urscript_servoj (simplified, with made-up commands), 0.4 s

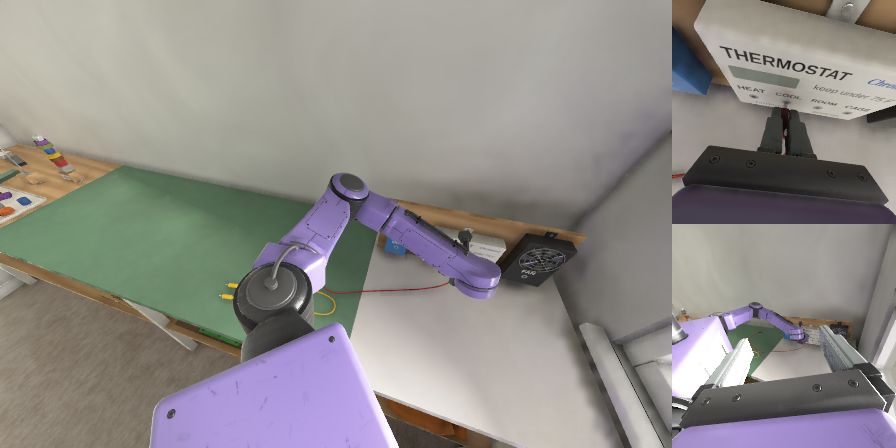R joints 151 113 70 135 137 71 -60, 314 -218 478, 25 97 -7, 97 -25 7, 94. L joints 88 51 73 106 7 105 79, 573 318 79, 47 53 -71, 75 -66 0, 11. Torso joints 734. Base. Head 66 44. Camera 83 75 654, 29 66 -69, 91 -40 0
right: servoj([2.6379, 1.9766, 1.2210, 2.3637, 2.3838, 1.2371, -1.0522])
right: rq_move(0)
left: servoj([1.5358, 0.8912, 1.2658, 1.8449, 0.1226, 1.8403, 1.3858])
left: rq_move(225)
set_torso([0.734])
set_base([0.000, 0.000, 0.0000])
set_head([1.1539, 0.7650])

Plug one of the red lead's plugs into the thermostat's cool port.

right: servoj([2.6376, 1.9719, 1.2185, 2.3632, 2.3848, 1.2323, -1.0512])
left: servoj([1.5306, 0.8948, 1.2716, 1.8228, 0.1318, 1.8161, 1.3795])
left: rq_move(255)
set_base([0.000, 0.000, 0.0003])
